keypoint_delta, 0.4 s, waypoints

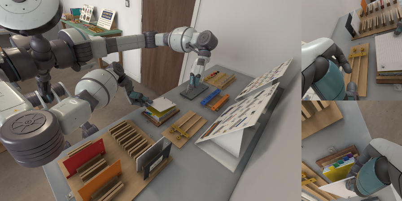R 23 506 627, 96 19 -21, -13 96 24, 0, tips 22 50 153, 28 67 155, 9 56 79. L 255 423 676, 0 100 0, 30 0 95, 12, tips 24 -35 133, 26 -81 135, 8 -54 93. Base. Camera 584, 4 62 79, 100 -6 0

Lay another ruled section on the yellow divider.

R500504501500500498500500498t511520492i501480491m500499501 L499500500499499495501499504t500500500i500499499m500499499 B500500500
